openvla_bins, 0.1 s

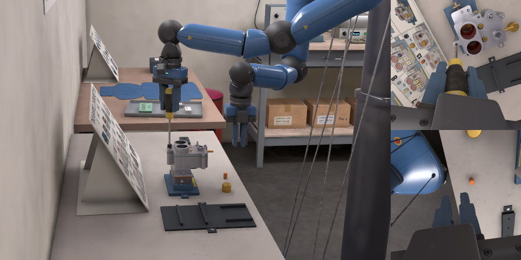R 137 39 1956, -2 95 30, -99 2 -13, 14. L -77 -71 1860, -2 95 30, 90 15 -42, 29. Base. Camera 746, 2 -95 -30

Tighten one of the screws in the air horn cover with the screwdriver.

128 128 128 128 128 128 39 128 128 128 126 170 141 0 128 128 128
